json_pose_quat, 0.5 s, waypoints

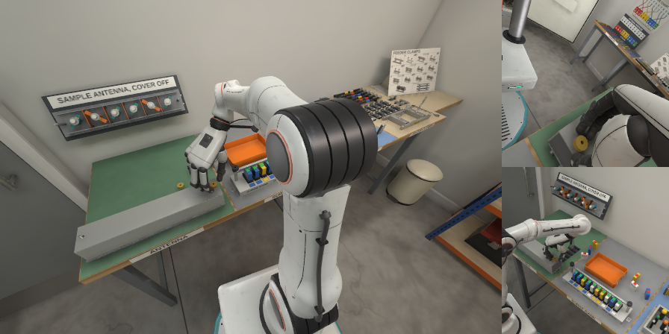R 462 119 108, 0 2 -100, -56 83 1, 33, tips 21 40 176, 34 94 178, 9 94 178, -14 57 94, -31 56 85. Base. Camera 19 131 611, 67 -23 -71, -32 -95 0
{"arm": {"position": [0.462, 0.119, 0.108], "rotation": [0.003, -0.295, 0.955, 0.007], "gripper": 0.033, "thumb": [0.021, 0.040, 0.176], "index": [0.034, 0.094, 0.178], "middle": [0.009, 0.094, 0.178], "ring": [-0.014, 0.057, 0.094], "little": [-0.031, 0.056, 0.085]}, "base": [0.000, 0.000, 0.000]}

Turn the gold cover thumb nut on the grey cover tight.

{"arm": {"position": [0.461, 0.118, 0.107], "rotation": [-0.004, -0.295, 0.955, 0.006], "little": [-0.030, 0.056, 0.084]}}
